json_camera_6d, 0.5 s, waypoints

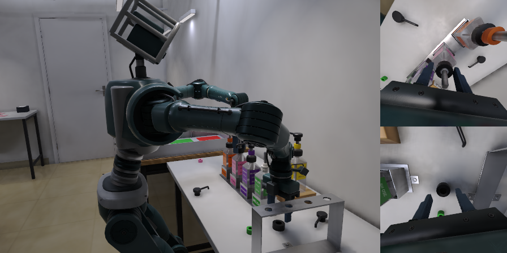R 286 279 895, 4 98 21, 50 16 -85, 57. L 212 95 1201, 4 98 21, 67 -19 72, 48. Base. Camera 524, -4 -98 -21
{"right": {"position": [0.286, 0.279, 0.895], "rotation": [0.863, -0.138, 0.487, 0.505, 0.163, -0.848], "gripper": 0.057}, "left": {"position": [0.212, 0.095, 1.201], "rotation": [-0.743, -0.112, 0.660, 0.668, -0.188, 0.720], "gripper": 0.048}, "base": [0.000, 0.000, 0.000]}

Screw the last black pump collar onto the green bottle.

{"right": {"position": [0.286, 0.287, 0.897], "rotation": [0.785, -0.160, 0.598, 0.618, 0.142, -0.773], "gripper": 0.057}, "left": {"position": [0.212, 0.096, 1.202], "rotation": [-0.996, 0.034, 0.087, 0.078, -0.220, 0.972], "gripper": 0.048}, "base": [0.000, 0.000, 0.000]}
